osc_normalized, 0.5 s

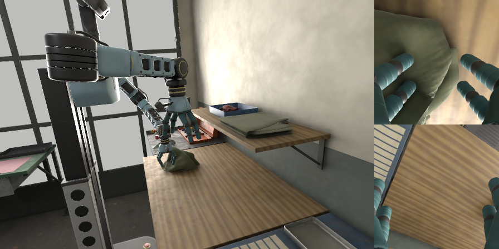R 329 -340 381, 0 -1 -100, -51 86 0, 112, tips 19 -66 131, 19 66 131, -19 66 131, -19 -66 131. L 334 164 45, 0 -1 -100, -100 0 0, 52, tips 18 34 131, 19 -34 131, -19 -34 131, -19 34 131. Base. Camera 189 -990 589, 24 94 -25, 96 -27 -8

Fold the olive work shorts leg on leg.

[0.000, 0.000, 0.000, 0.000, 0.000, 0.000, -1.00, 0.000, 0.000, 0.000, 0.000, 0.000, 0.000, 0.000, 0.000, 0.000, 0.000, 0.000, 0.000, 0.001, 0.000, -0.066, 0.000, 0.000, 0.000, 0.07, 0.000, 0.000, 0.000, 0.000, 0.000, 0.000, 0.000, 0.000, 0.000, 0.000, 0.000, 0.000, 0.000, 0.000, 0.000]
